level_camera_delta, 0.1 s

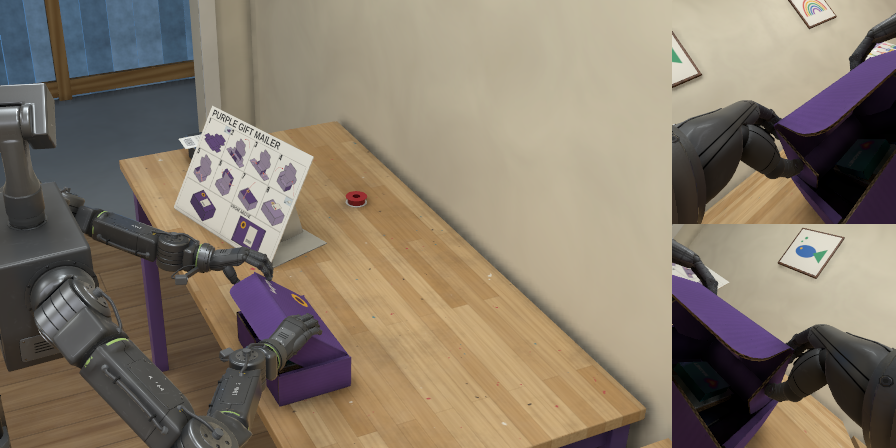R -72 1191 1608, 32 70 64, 45 -71 55, 40, tips 13 13 105, 18 65 106, 3 66 105, -10 66 102, -23 67 92. L -166 1192 1810, 70 70 -17, -71 71 1, 40, tips 13 -13 104, 18 -66 105, 3 -66 105, -10 -66 102, -23 -68 92. Base. Camera 2118, 0 50 87, 100 0 0

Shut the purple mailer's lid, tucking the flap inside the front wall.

R500500500500500500499t502500500i500500500m500500500r500499500l500499500 L499498501500501501499t501500500i500501500m500500500r500500500l500500500 B500500500
